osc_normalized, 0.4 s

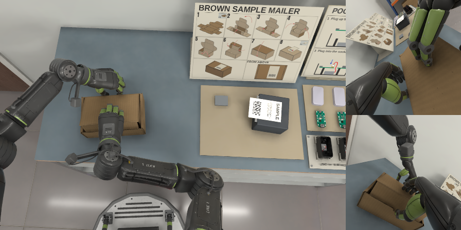R 454 21 116, 31 9 -95, 95 3 31, 60, tips 15 13 124, 21 87 125, 4 89 125, -12 87 122, -27 85 109. L 586 23 69, 0 0 -100, -14 99 0, 26, tips 15 -26 124, 21 -67 125, 4 -67 125, -12 -68 121, -27 -70 109. Base. Camera 187 -185 1014, 31 -1 -95, -4 -100 0

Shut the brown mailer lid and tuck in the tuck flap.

[-0.052, 0.000, -0.086, -0.001, 0.271, 0.001, -0.34, 0.001, -0.019, 0.000, 0.000, 0.000, 0.000, -0.001, -0.015, -0.002, 0.000, 0.000, 0.000, 0.000, 0.000, 0.000, -0.002, 0.000, 0.001, 0.000, 0.000, 0.000, 0.46, 0.000, 0.000, 0.000, 0.000, 0.000, 0.000, 0.000, 0.000, 0.000, 0.000, 0.000, 0.000, 0.000, 0.000, 0.000, 0.000, 0.000, 0.000]
